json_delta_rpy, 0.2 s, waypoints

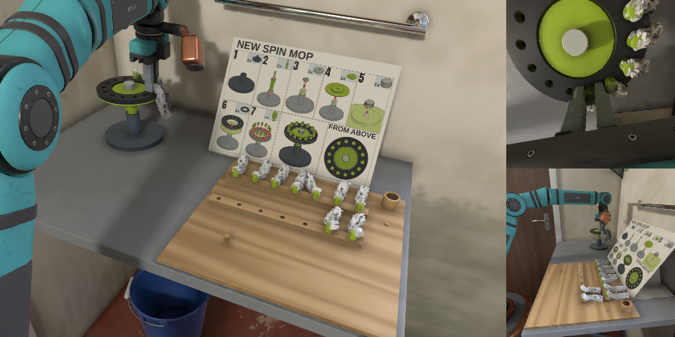R 864 174 160, 0 5 -100, 100 3 0, 13. Camera 53 -305 545, 80 20 -56, 28 -96 7

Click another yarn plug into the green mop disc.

{"arm": {"position": {"x": 4.2, "y": 0.3, "z": 0.5}, "rotation": {"roll": 0.0, "pitch": 0.1, "yaw": 3.4}, "grip": 0.00}}
